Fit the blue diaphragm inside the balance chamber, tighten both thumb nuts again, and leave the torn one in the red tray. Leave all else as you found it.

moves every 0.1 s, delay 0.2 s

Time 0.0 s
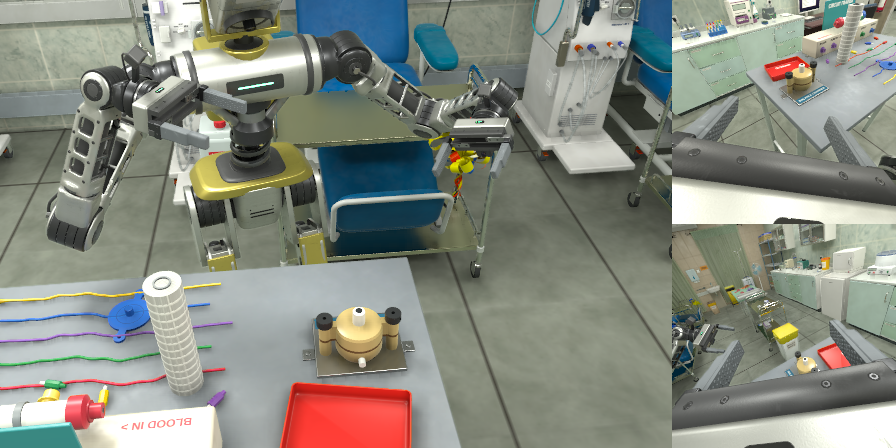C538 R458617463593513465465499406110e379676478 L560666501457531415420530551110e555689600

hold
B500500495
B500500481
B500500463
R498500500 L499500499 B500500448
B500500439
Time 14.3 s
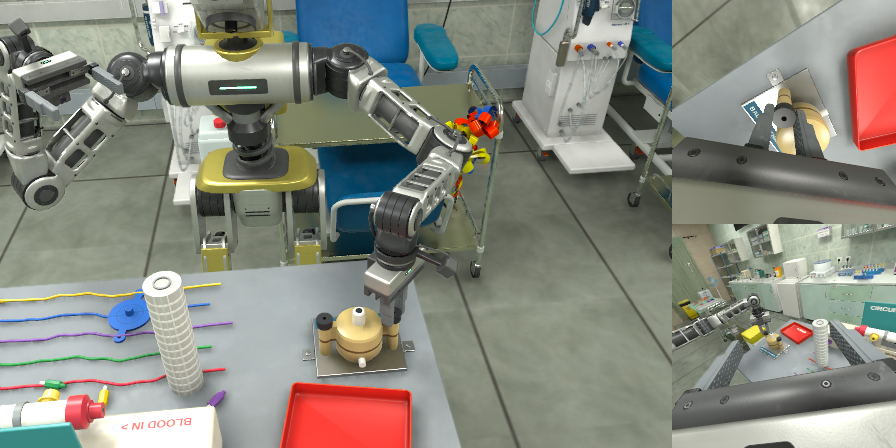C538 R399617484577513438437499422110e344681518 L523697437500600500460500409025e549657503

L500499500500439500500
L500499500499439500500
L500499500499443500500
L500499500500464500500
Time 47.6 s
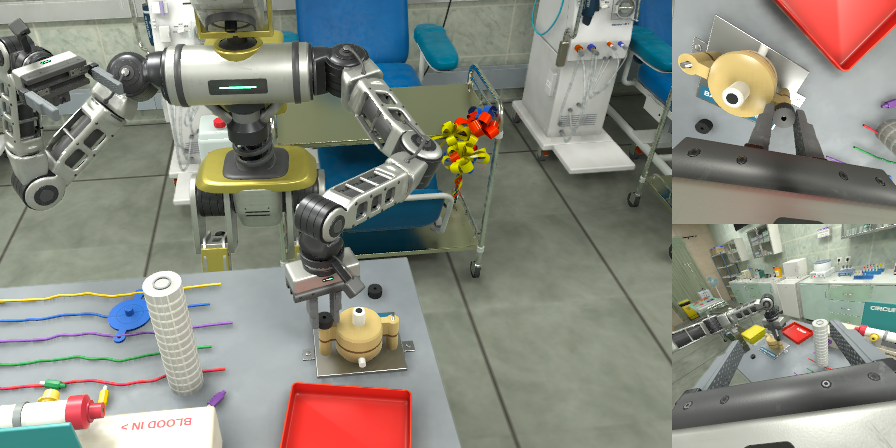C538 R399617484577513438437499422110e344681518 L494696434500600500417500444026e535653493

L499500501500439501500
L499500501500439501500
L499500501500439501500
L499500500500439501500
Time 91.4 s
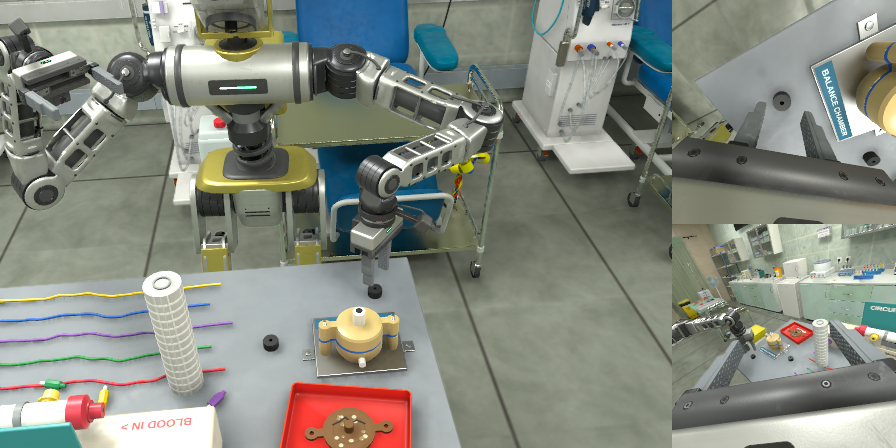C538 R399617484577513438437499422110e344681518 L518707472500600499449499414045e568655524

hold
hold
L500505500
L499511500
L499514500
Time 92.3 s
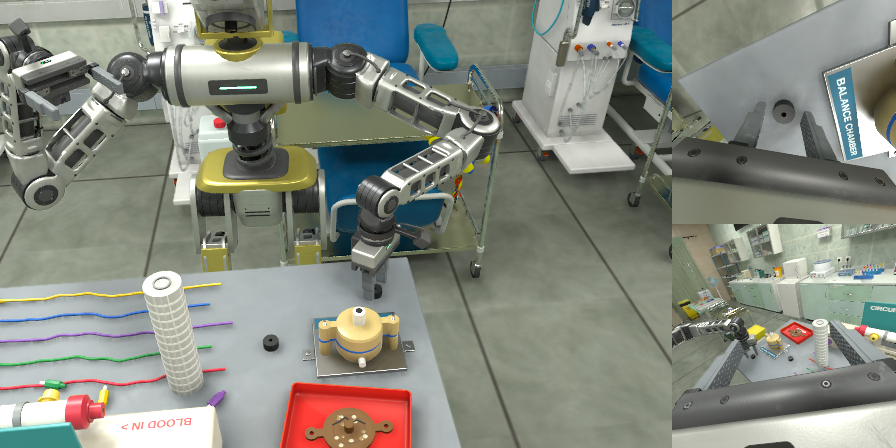C538 R399617484577513438437499422110e344681518 L517715472500600500451500413045e568657524

hold
L500500500500500500460
L500500500500500500460
L500500500500500500474
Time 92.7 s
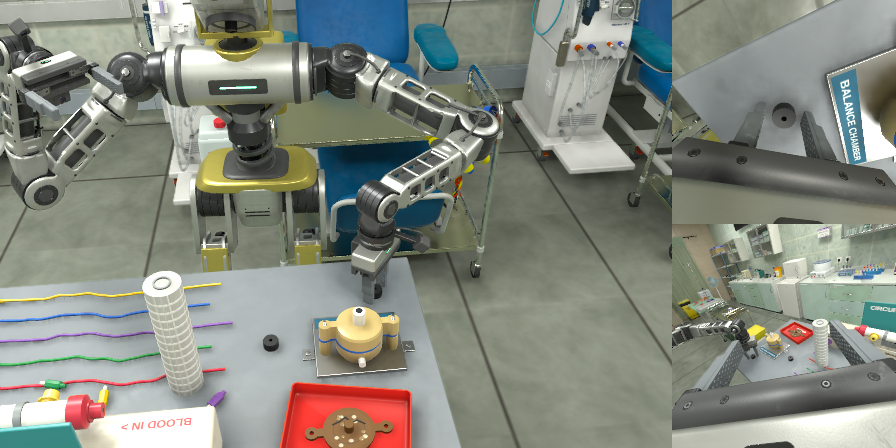C538 R399617484577513438437499422110e344681518 L517716472500600500451500413040e567658524

hold
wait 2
L500492500500495500500
L500482500500489500500
L501469498500481500500
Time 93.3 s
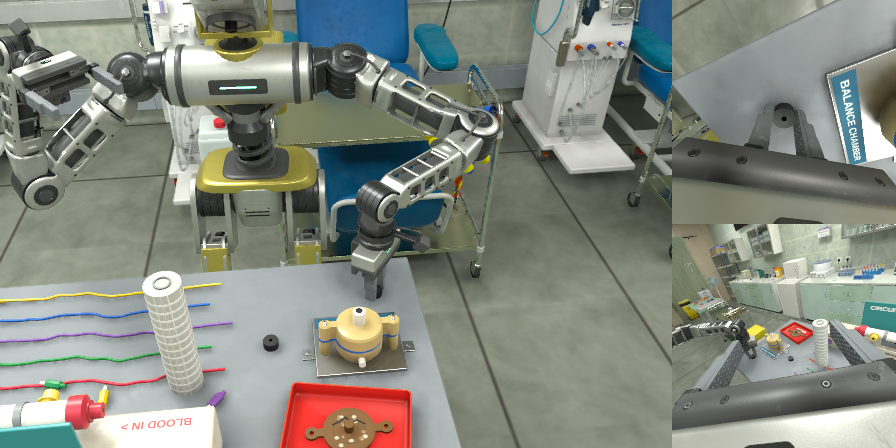C538 R399617484577513438437499422110e344681518 L517716472500600500452500412026e568658524

L501459494501475500500
L502455485501471500500
L504458475500469500500
L506470463500469500500
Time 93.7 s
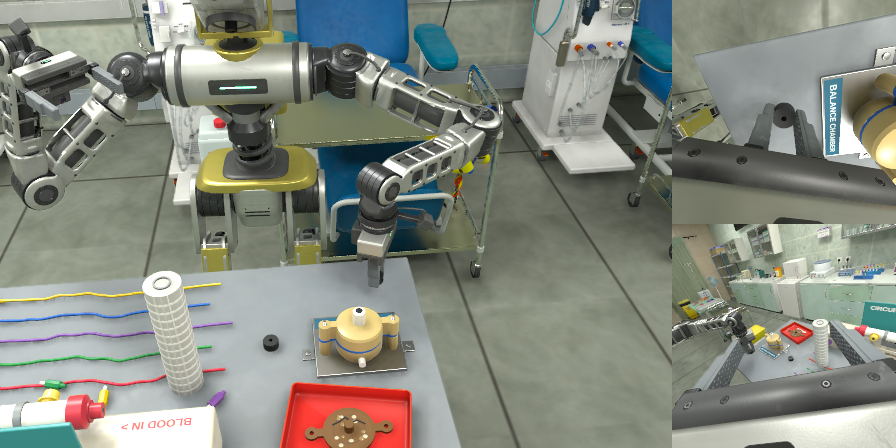C538 R399617484577513438437499422110e344681518 L518701470500600500480500402026e567653521

L508482453500469500500
L508494448500469499500
L508501449499469499500
L507506459499470499500
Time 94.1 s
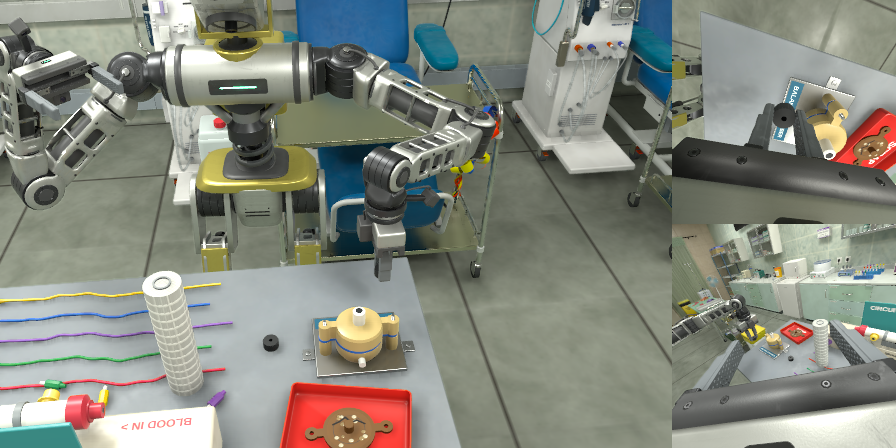C538 R399617484577513438437499422110e344681518 L521690453499600501527501404026e559651509

L505508471499472500500
L503509485499478500500
L502508495499486500500
L501505499500493500500e501499501
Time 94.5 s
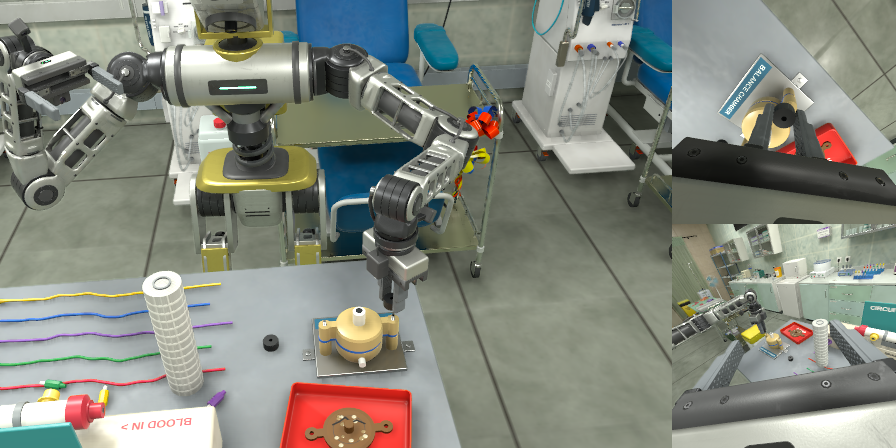C538 R399617484577513438437499422110e344681518 L523692438500600500564501424026e551651502

hold
hold
hold
L499501500500496499500
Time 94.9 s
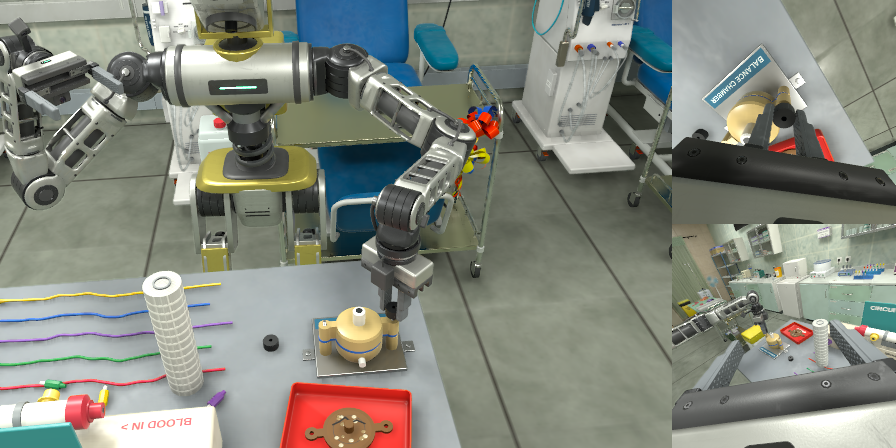C538 R399617484577513438437499422110e344681518 L523694437500600500571501430026e551651503

L499502500500492499500
L499503501500494500500
L500504501
L501504500
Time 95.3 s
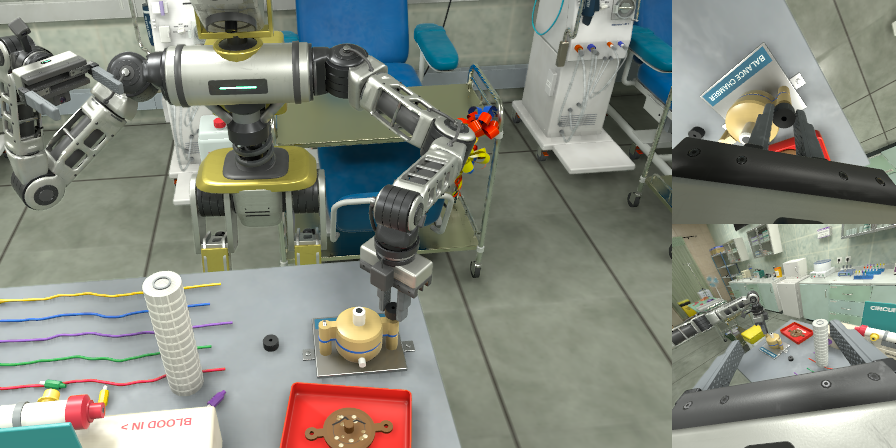C538 R399617484577513438437499422110e344681518 L523694437500600500576500435026e551651503

L500504500
L500504500
L500504500
hold
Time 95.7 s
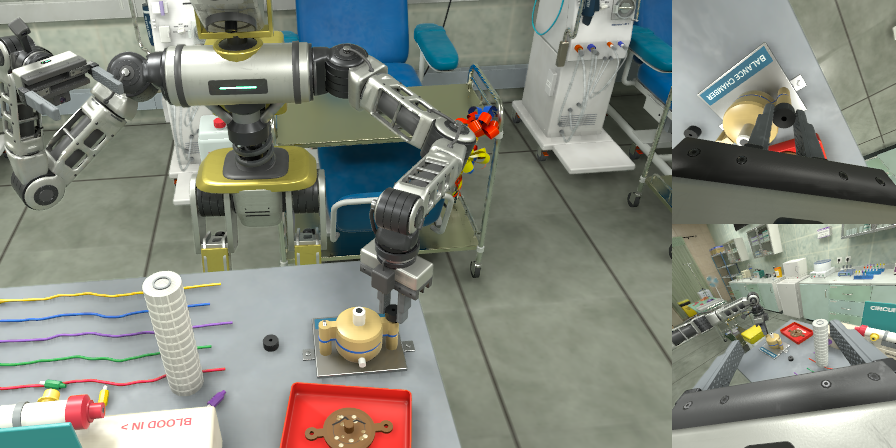C538 R399617484577513438437499422110e344681518 L523696437500600500577500436026e551652503

hold
L500502500500525500500
L500502500500550500500
L500502500500560500500
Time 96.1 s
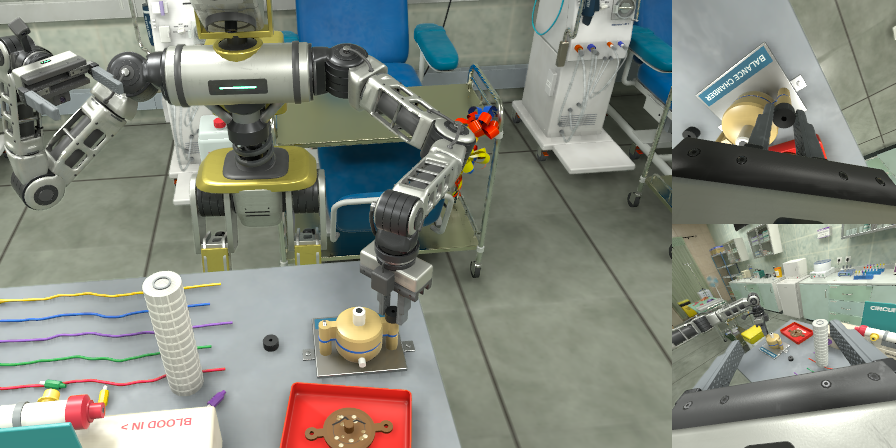C538 R399617484577513438437499422110e344681518 L523696437500600500576500436026e551652503

L500502500500561500500
L500502500500561500500
L500502500500561500500
L500502500500562500500
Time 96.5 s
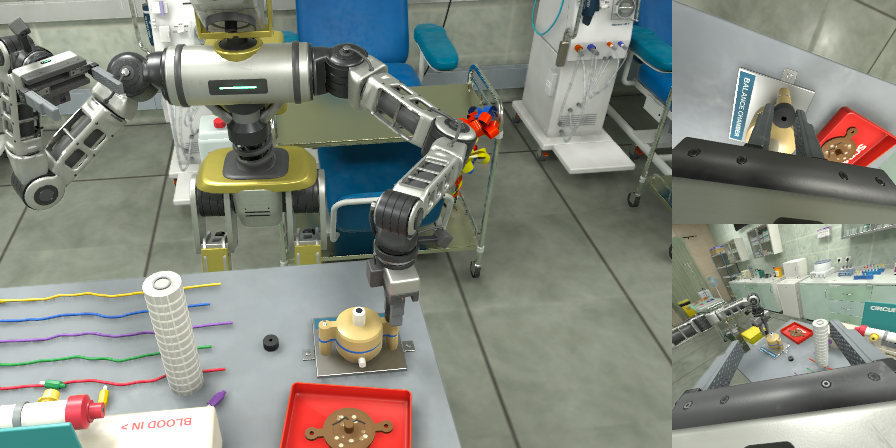C538 R399617484577513438437499422110e344681518 L523696437500600500508500400026e552651503

L500502500500562500500
L500502500500562500500
L500502500500562500500
L500502500500561500500
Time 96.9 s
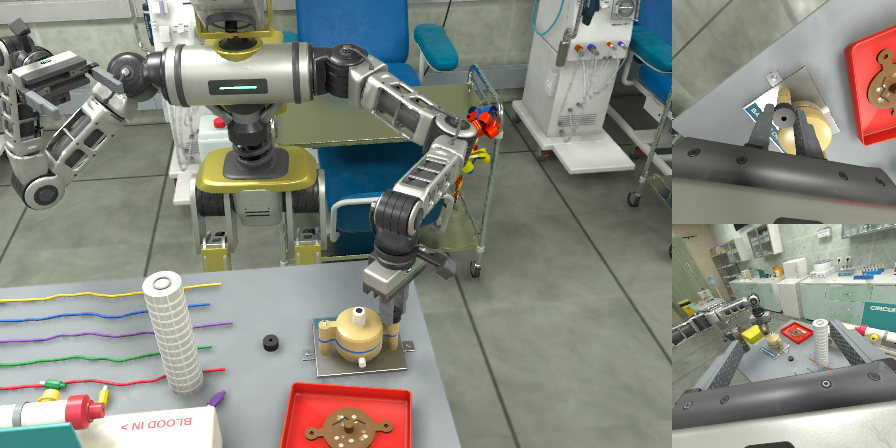C538 R399617484577513438437499422110e344681518 L523696437500600500420500440026e552649503

L500502500500561500500
L500502500500562500500
L500502500500562500500
L500502500500561500500
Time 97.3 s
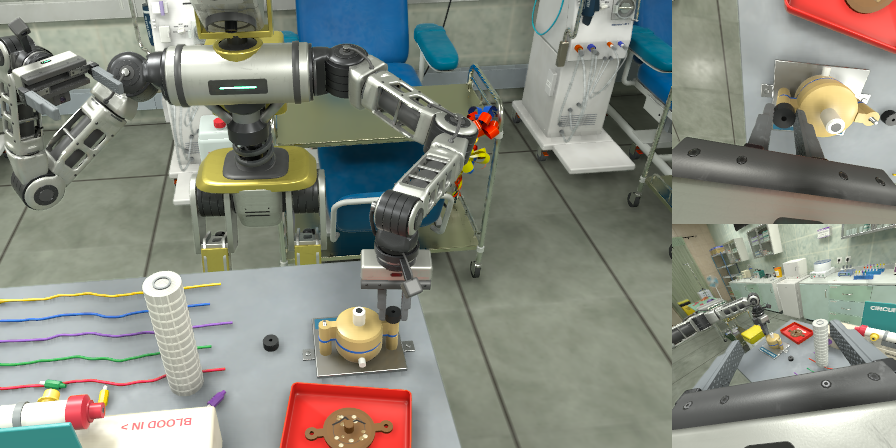C538 R399617484577513438437499422110e344681518 L523696437500600500403500525026e552648503

L500502500500561500500
L500502500500562500500
L500502500500562500500
L500502500500562500500
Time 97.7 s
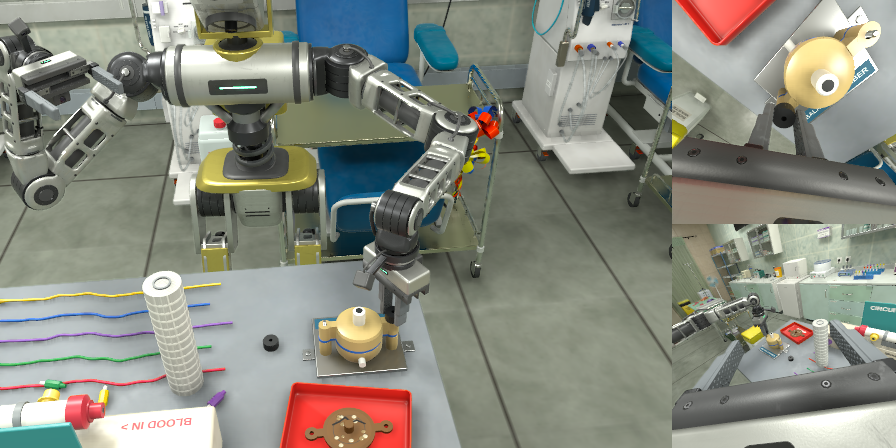C538 R399617484577513438437499422110e344681518 L523696437500600500459500591026e552647503

L500502500500561500500
L500502500500561500500
L500502500500562500500
L500502500500562500500
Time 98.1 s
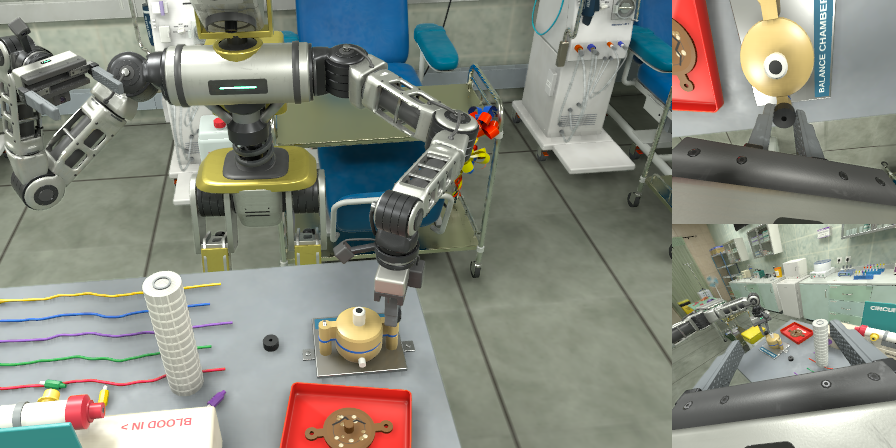C538 R399617484577513438437499422110e344681518 L523696437500600500546500589026e553646503

L500502500500562500500
L500502500500562500500
L500502500500557500500
L500502500500536500500
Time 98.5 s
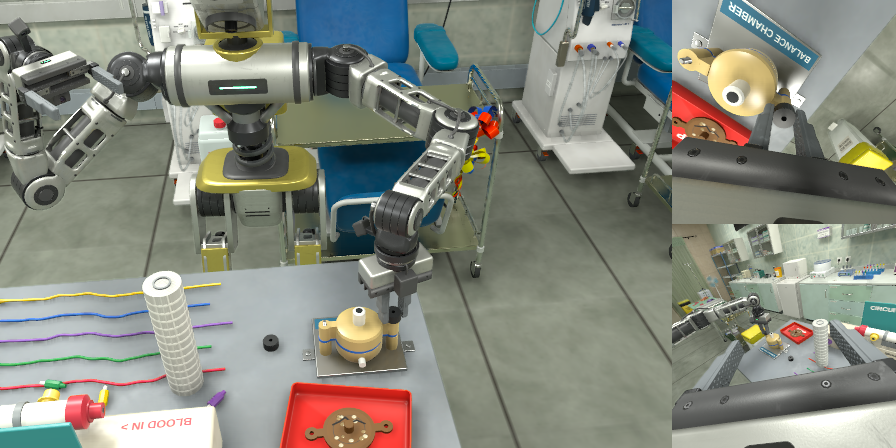C538 R399617484577513438437499422110e344681518 L523696437500600500598500519026e553646503

L500502500500514500500
hold
L500502500500501500500
hold
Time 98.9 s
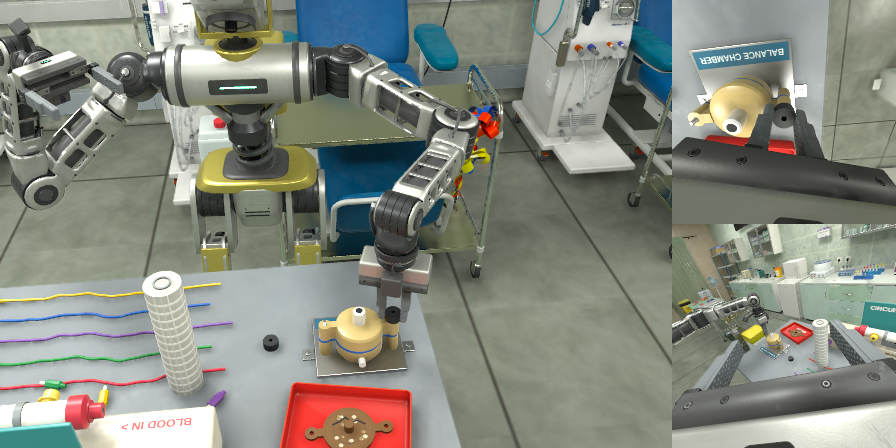C538 R399617484577513438437499422110e344681518 L523697437500600500597500476026e553646503

L500502500500500500513
L500502500500496500500
L500502500500489500500
L500500500500470500500
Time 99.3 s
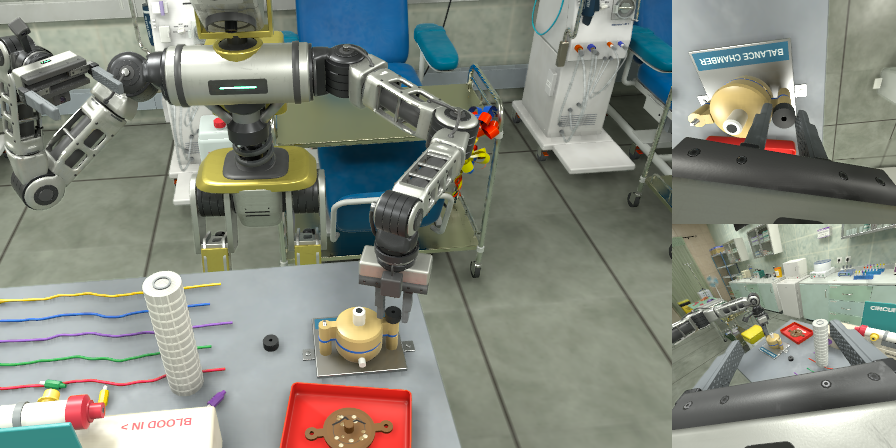C538 R399617484577513438437499422110e344681518 L523697437500600500597500477039e553646503

L500499500500452500500
L500500500500443500500
L500500500500440500500
L499500500500440500500
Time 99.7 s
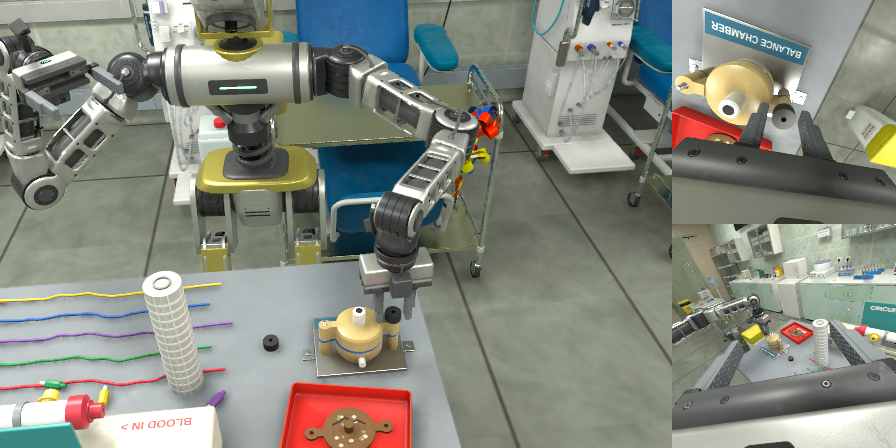C538 R399617484577513438437499422110e344681518 L523697437500600500593500538039e553646503

L499500500500440500500
L500500500500440500500
L501500500500440500500
L500500500500440500500
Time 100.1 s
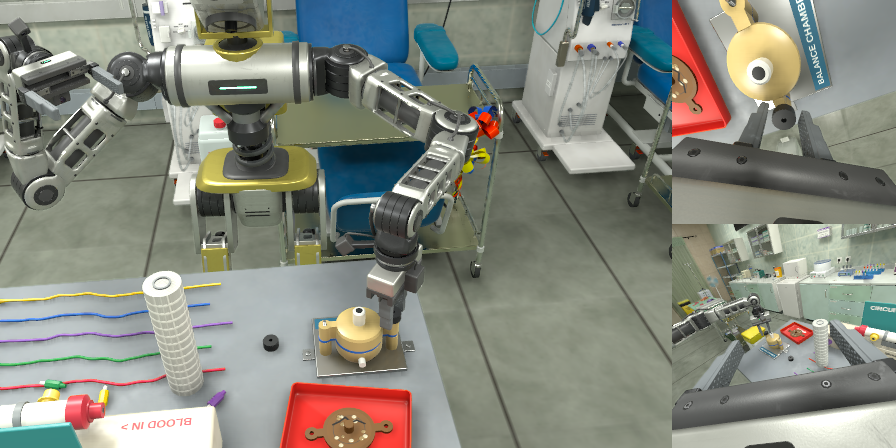C538 R399617484577513438437499422110e344681518 L523697437500600500529500596039e552647503

L500500500500441500500e500498499
L500500500500441499500
L500499500500440499500
L500500500500440500500
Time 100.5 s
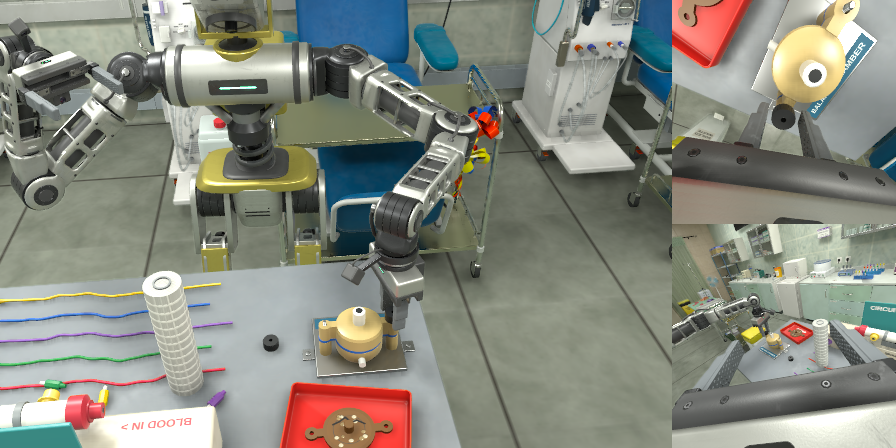C538 R399617484577513438437499422110e344681518 L523697437500600500455500589039e552648503

L500500500499440500500
L500500500500440500500
L500500500500440500500
L500500500500440500500
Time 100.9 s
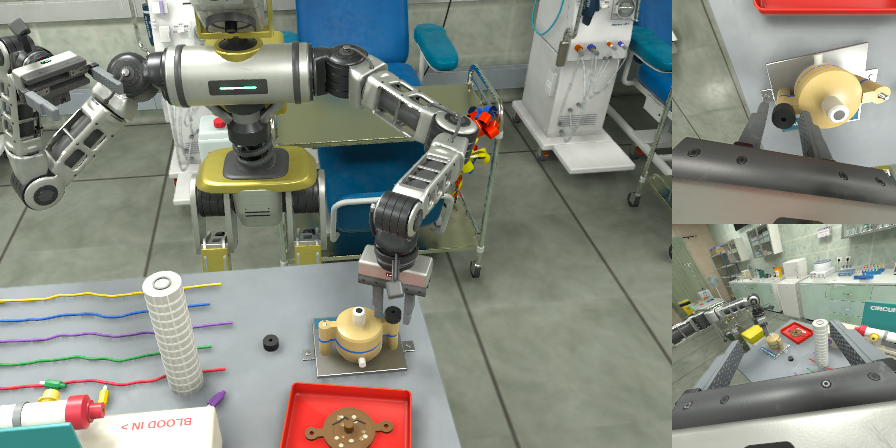C538 R399617484577513438437499422110e344681518 L523697437500600500401500510039e552648503

L500500500500440500500
L500500500500440500500
L500500500500441500500
L500500500500441500500
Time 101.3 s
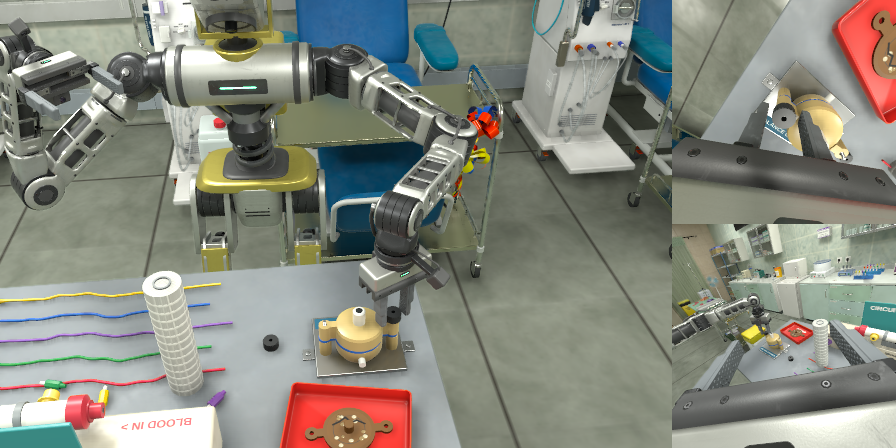C538 R399617484577513438437499422110e344681518 L523697437500600500429500429039e552650503

L500500500500440500500
L500500500500440500500
L500500500500440500500
L500500500500440500500
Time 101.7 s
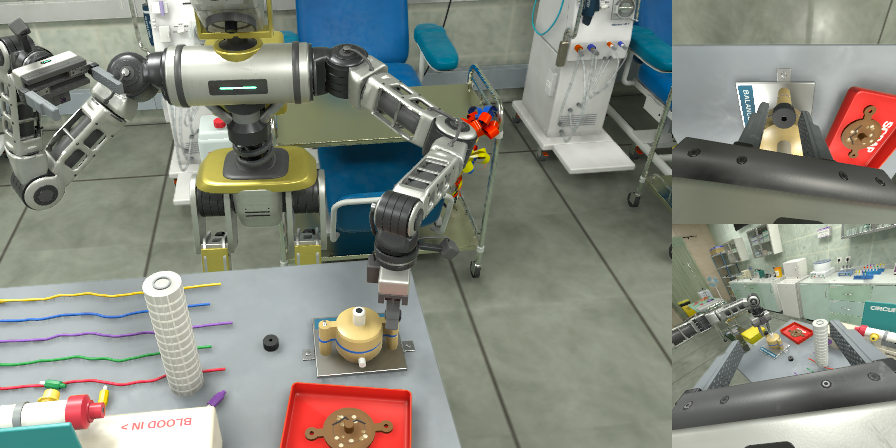C538 R399617484577513438437499422110e344681518 L523697437500600500509500400039e552651503

L500500500500444500461
L500500500501465500500
L500500500500487500500
L500500500500498500500
